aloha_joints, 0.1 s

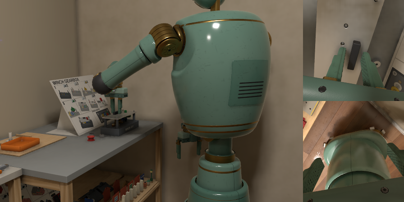R joints 5 2 -42 90 34 -107 76, 283 -39 683, 0 0 -100, 0 -100 0, 110. L joints 49 39 -45 93 100 -126 29, 489 270 902, 0 0 -100, 79 61 0, 28. Torso joints 364. Base. Camera -1011 868 1202, 87 -47 -15, -47 -88 0
[0.857, 0.682, -0.794, 1.631, 1.747, -2.196, 0.509, 0.25, 0.079, 0.034, -0.742, 1.573, 0.601, -1.860, 1.332, 1.00, 0.364, 0.000, 0.000, 0.000]

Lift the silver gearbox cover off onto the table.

[0.852, 0.682, -0.792, 1.630, 1.738, -2.189, 0.502, 0.25, 0.079, 0.034, -0.742, 1.573, 0.601, -1.859, 1.332, 1.00, 0.364, 0.000, 0.000, 0.000]
